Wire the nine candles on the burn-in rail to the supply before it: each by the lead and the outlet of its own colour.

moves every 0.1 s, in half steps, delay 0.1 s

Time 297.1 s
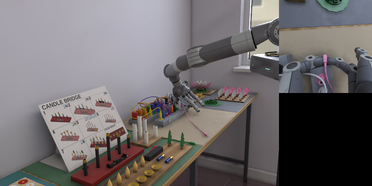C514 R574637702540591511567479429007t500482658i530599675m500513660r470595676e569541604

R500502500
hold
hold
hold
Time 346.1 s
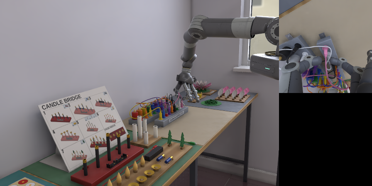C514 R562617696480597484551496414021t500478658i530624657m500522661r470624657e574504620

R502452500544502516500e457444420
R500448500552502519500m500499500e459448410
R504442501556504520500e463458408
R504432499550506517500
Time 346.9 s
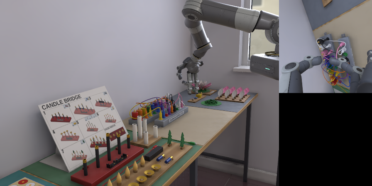C514 R562586696460581542542557429019t500478658i530624657m500520660r470624657e562481587

R492458401486526489500e499452386
R488492382480532488500e500468380
R488512378480534488500
R491524377480536488500
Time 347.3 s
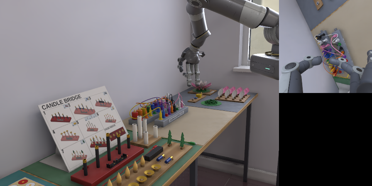C514 R561575677471587541532549419019t500478658i530624657m500520660r470624657e563469564

R489528376477534490500e512488405
R489530376477534490500e514494417
R488532378477534492500e517496426
R490536381475534494500e517498438
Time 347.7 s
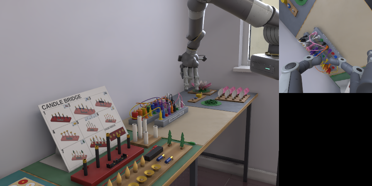C514 R560580650486594532511534407019t500478658i530624657m500520660r470624657e566465543

R491538383475532494500e515500450
R491542385476532496500
R493546385476532498500
R493548387476532500500
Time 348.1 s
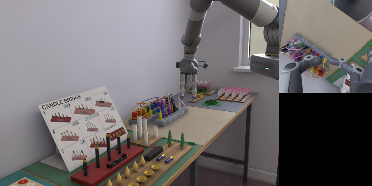C514 R558588624495598518488518402019t500478658i530624657m500520660r470624657e570465530

R492546389476530500500
R493546387475530502500e511494486
R495546388477530504500e508494487
R497546388479530507500e507492495
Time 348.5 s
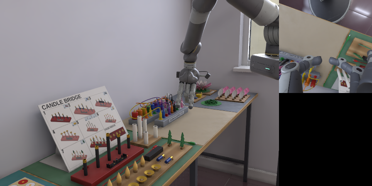C514 R556599598497600502464501407019t500478658i530624657m500520660r470624657e573463525

R494546390478530508500e504494499
R493554395478528508500e496506501
R493562408480526509500e486522502
R498574443487516506500e469550503
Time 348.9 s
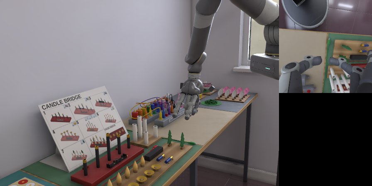C514 R555610574490599488444485419019t500478658i530624657m500520660r470624657e574463523

R499584480e459572505
R498584498e458578507
R500574502e466570506
R500552500
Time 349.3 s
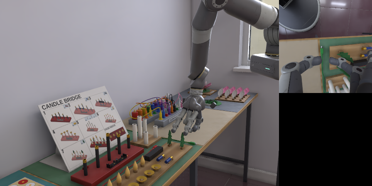C514 R555627566487598484439480424019t500478658i530624657m500520660r470624657e566477523

R500530500
R502514502
hold
hold
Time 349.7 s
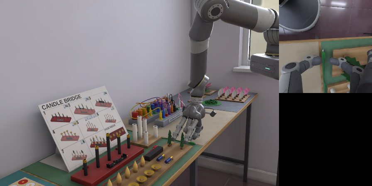C514 R555635566487598484439479424019t500478658i530624657m500520660r470624657e563484525

hold
hold
R502512500500494500500t500505500m500495500
R502524500500488500500
R502522500m500495500
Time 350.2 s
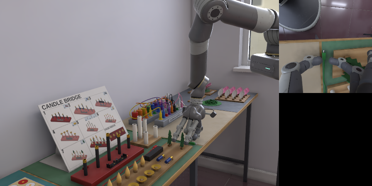C514 R555637566487598483441479422015t500479658i530624657m500518660r470624657e563485525

R502512498t500504500m500495500
Rt500504500m500495500
Rm500495500
R498500500t500499499m500499499
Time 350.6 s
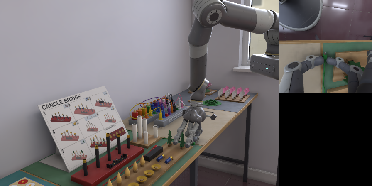C514 R555640566488598483443479421006t500484659i530624657m500513661r470624657e562489525

R498498500t500501498i500499501m500497498r500499501
R500482500t500502498i500496504m500495497r500494505
R502460500502498498500t500503498i500494505r500493506e516464489
R504434499503498494500t500504498i500492506m500494497r500492506e530438481
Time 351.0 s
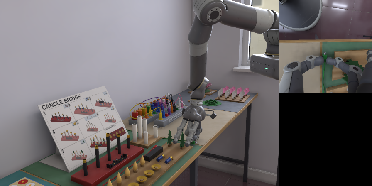C514 R555637566488598483443479420005t500483658i530623659m500512660r470622659e562487525

R507414495506500491500i500492506m500493497r500492506e542416477
R512396492508500487500t500505497i500492506m500492496r500492506e560400472
R514384490509498483500i500492505r500492505e574396468
R514378490509498483500i500492505r500492505e585402468
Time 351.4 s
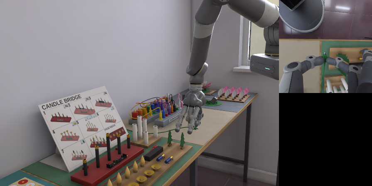C514 R557616565495599488443487419005t500483658i530613666m500512660r470612667e572469519

R514376490509500483500i500492505r500492505e591412467
R514374490507500485500i500492505r500492505e596420470
R514374490506500489500i500492504r500492505e597430476
R514374490506500489500i500492504r500492504
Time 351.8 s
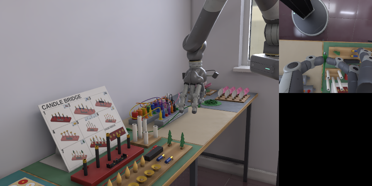C514 R560589562505600493442497418005t500483658i530604672m500512660r470603672e592449513

R514372490506500489500i500493504
R514372490506500489500
R512374492506500489500i500497502r500497501
R502378498506500489500
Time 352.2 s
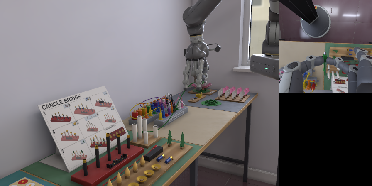C514 R564560560511599497442504418005t500483658i530596676m500512660r470596676e615435511

R484386509506500489500
R454410533
R426438552499500496500
R412452562
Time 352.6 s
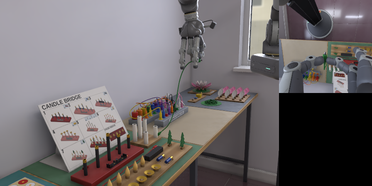C514 R558538564516599500443509418005t500483658i530595676m500512660r470594676e623430513

R410458564496502499500
R419462557
R431468549
R450478534
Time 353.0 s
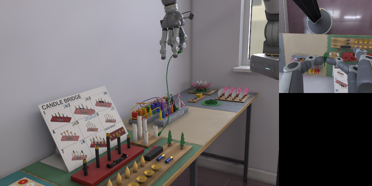C514 R539529578517598497442508419005t500484658i530595676m500511660r470594676e605434522

R470488519
R488494508500500502500
hold
hold
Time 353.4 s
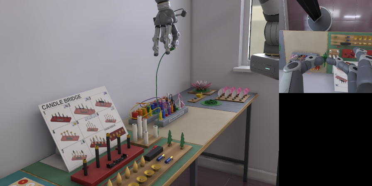C514 R533527582517598497442507419005t500484658i530595676m500511660r470594676e598436526

R500500500
hold
hold
R500498500
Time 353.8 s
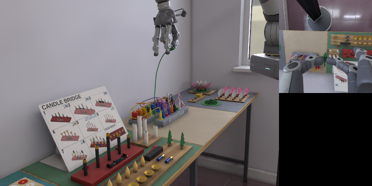C514 R533527582517599497442507419005t500484658i530595676m500511660r470594676e599436526

R500496500
R500492500
R502488500
R502480502
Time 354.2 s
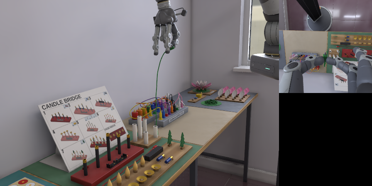C514 R533526581517599497442507419005t500484658i530595676m500511660r470594676e599436526

R501472504
R505464507
R510460512498500500500
R517458521498502500500
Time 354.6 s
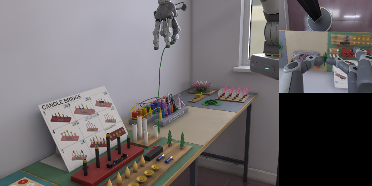C514 R534519583517599497442507419005t500484658i530595676m500511660r470594676e601434527

R523456530498504500500
R530456540498504500500
R535456546500506500500
R542458554498506500500
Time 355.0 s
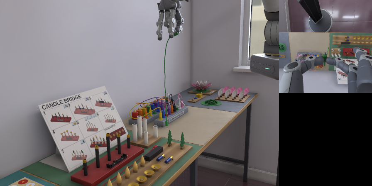C514 R540509590516599495440506420005t500484658i530595676m500511660r470594676e605430532

R548460563498506500500
R556464574498508500500
R564468580498510502500
R568476589498512502500
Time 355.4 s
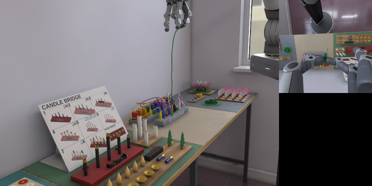C514 R551501605515599492435504424005t500484658i530595676m500511660r470594676e609426539

R575486594498512500500e508488546
R577494598498512500500
R578498601498512502500
R578498601500512502500
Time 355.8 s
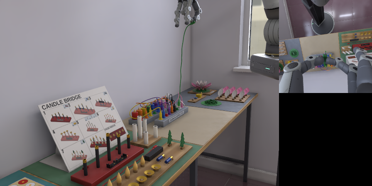C514 R568498626513598489429502430005t500484658i530595676m500511660r470594676e612423549

R579498599500512502500
R575500596500512502500e471514554
R571500593500512502500e470518558
R570500589500510502500
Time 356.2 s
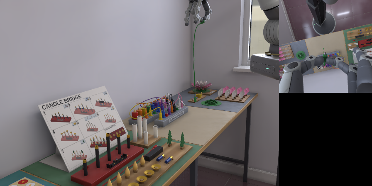C514 R585498647510598485422499437005t500484658i530595676m500511660r470594676e607424561

R570500587502510502500
R570502589502512500500e473526573
R568508589502512500500e476532581
R568514589500510502500e493528586
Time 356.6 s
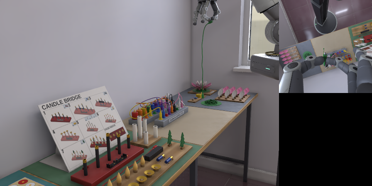C514 R601498667508598484417497444005t500484658i530595676m500511660r470594676e602429577

R567522582500510502500e508524583
R562530575502512502500
R550540561504510501500
R536546549504508501500
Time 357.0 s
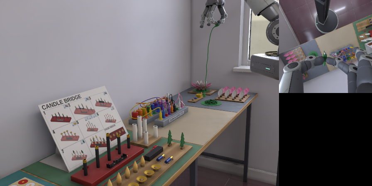C514 R615504685505598482413495451005t500484658i530595676m500511660r470594676e602436596

R523550532502506500500
R515554517502506500500
R502560498504504501500
R489564482504504501500
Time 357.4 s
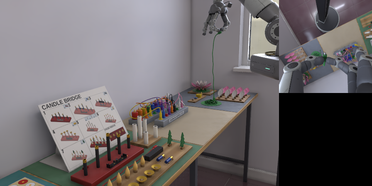C514 R620516691503598483411495456005t500484658i530595676m500511660r470594676e601441605

R476566463
R466570452502502500500
R454572437
R448570426502500500500
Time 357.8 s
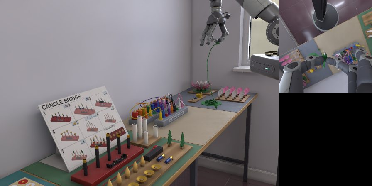C514 R614531682502599484410495457005t500484658i530595676m500511660r470594676e594443600

R441568419504500501500
R438564412
R434562410502500500500
R434564410502500500500
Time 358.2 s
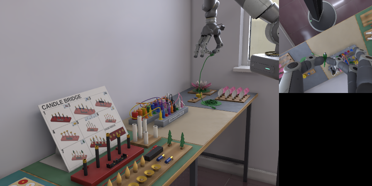C514 R601546664502599486410496457005t500484658i530595676m500511660r470594676e586443584

R436566410504500501500
R436568412
R437572414502500500500t500505498m500492495
R437578418504502501500
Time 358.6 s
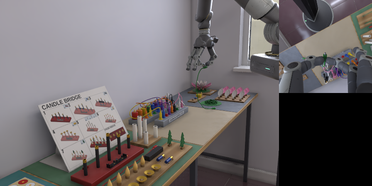C514 R586562644502599489410497457005t500484658i530595676m500511660r470594676e580445567

R438580423504506503500
R440582425502512502500
R439584431502518500500
R440588435502524500500
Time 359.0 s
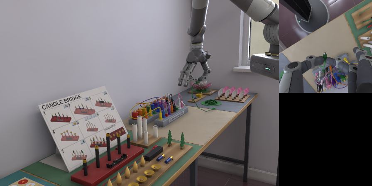C514 R573580627501600491407498464005t500483659i530595676m500511659r470594676e574451555

R439590443502532502500
R441592451500542502500
R440596457497554504500
R439598463499562504500e467562503
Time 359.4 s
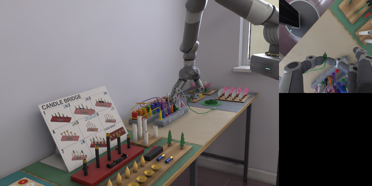C514 R559601615499600492400499491004t500483659i530595676m500511659r470594676e567462549

R443598468499564504500e467566501
R444596470499560504500e471566505
R448592473500554502500e475562502
R454584474504546501500e481560493
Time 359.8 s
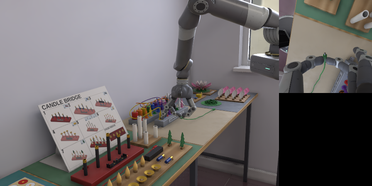C514 R547623607495600493407498537004t500483659i530595676m500511659r470594676e560477549

R464570474508532499500e486556475
R473556477511518498500
R482538485509508497500
R491522492507502497500
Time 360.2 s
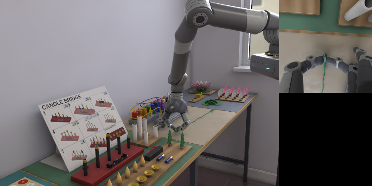C514 R540638602496600500417497556004t500483659i530595676m500511659r470594676e556489545

R496508497
hold
Rt500506496m500493497
hold
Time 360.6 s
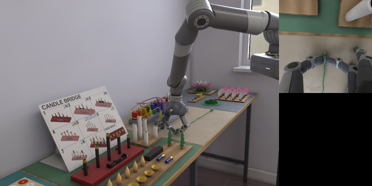C514 R539639602496600503418495557004t500483659i530595676m500511659r470594676e556492542

Rt500504497m500495498
R498510500t500501499m500498499
R500514500t500499500m500500499
R500516498497498495500t500497501m500502499
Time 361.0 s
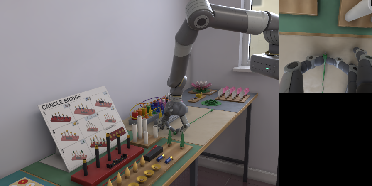C514 R539639602496600503418494557005t500484658i530595676m500512660r470594676e556492542

R500516500t500495501m500503500
Rt500495501m500504500
R498514500
hold
